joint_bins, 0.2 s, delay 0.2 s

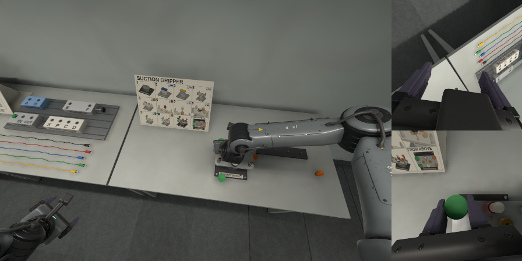R joints 82 40 -112 111 -58 -49 -15, 505 -203 162, 55 -10 -83, -18 -98 0, 39. L joints 121 91 -139 139 -70 -41 -104, 348 423 243, 41 24 -88, 73 49 47, 94. Torso joints 534. Base. Camera 224 -15 850, 47 -11 -87, -22 -98 0

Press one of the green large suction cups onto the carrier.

128 128 128 128 128 128 128 77 128 128 128 128 128 128 128 255 128 128 128 128
